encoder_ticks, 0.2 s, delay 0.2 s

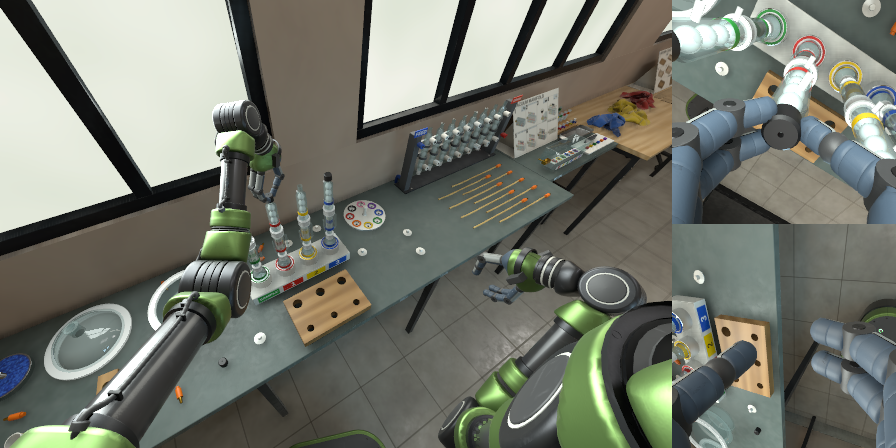R joints 59 4 134 67 -105 137, 387 -432 1109, 36 17 -92, -84 -37 -40, 34, tips 0 -26 145, 12 25 147, -12 25 146. L joints -12 54 72 16 -99 154, 716 62 1178, -12 12 -99, 70 -69 -17, 13, tips 0 16 144, 12 -13 145, -12 -15 145. Torso joints 687. Base. Camera 111 -16 1692, 66 -12 -74, -18 -98 0
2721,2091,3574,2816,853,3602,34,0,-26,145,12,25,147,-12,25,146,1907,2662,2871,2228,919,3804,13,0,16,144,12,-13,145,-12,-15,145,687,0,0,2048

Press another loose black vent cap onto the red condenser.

2717,2092,3571,2812,855,3603,34,0,-26,145,12,25,147,-12,25,146,1907,2652,2859,2228,938,3799,1,0,-13,128,12,14,131,-12,11,131,686,0,0,2048
